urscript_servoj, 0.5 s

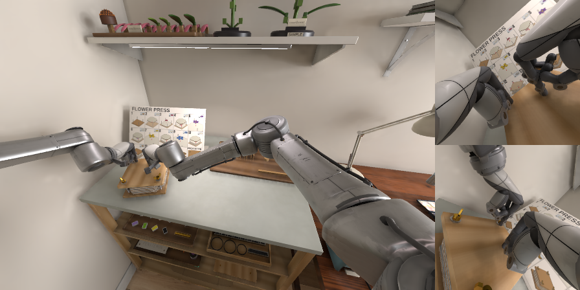R joints 84 30 -97 90 17 -40 93, 742 111 84, 32 19 -93, 80 48 37, 0, tips 23 48 87, 18 52 135, 6 47 81, -11 43 71. L joints 85 58 -92 83 -128 24 -123, 789 182 93, 34 -12 -93, -88 30 -36, 0, tips 22 -47 87, 19 -51 134, 6 -47 80, -11 -43 71. Torso joints 691. Base. Head -17 34. Camera 139 -25 558, 79 -24 -56, -29 -96 0
servoj([1.4651, 0.5211, -1.6940, 1.5626, 0.3029, -0.7015, 1.6272]) # right
rq_move(255) # right
set_thumb([0.023, 0.048, 0.087]) # right
set_index([0.018, 0.052, 0.135]) # right
set_middle([0.006, 0.047, 0.081]) # right
set_ring([-0.011, 0.043, 0.071]) # right
servoj([1.4758, 1.0070, -1.5993, 1.4439, -2.2371, 0.4222, -2.1503]) # left
rq_move(255) # left
set_thumb([0.022, -0.047, 0.087]) # left
set_index([0.019, -0.051, 0.134]) # left
set_middle([0.006, -0.047, 0.080]) # left
set_ring([-0.011, -0.043, 0.071]) # left
set_torso([0.691])
set_base([0.000, 0.000, 0.0000])
set_head([-0.2923, 0.5900])

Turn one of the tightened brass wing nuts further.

servoj([1.4592, 0.5117, -1.7020, 1.5467, 0.3091, -0.6951, 1.6226]) # right
set_thumb([0.022, 0.048, 0.087]) # right
set_index([0.018, 0.049, 0.134]) # right
set_middle([0.006, 0.047, 0.080]) # right
servoj([1.4905, 1.0319, -1.6511, 1.4122, -2.1602, 0.3570, -2.2150]) # left
set_thumb([0.022, -0.048, 0.087]) # left
set_index([0.018, -0.054, 0.135]) # left
set_middle([0.006, -0.046, 0.081]) # left
set_base([0.000, 0.000, -0.0001])
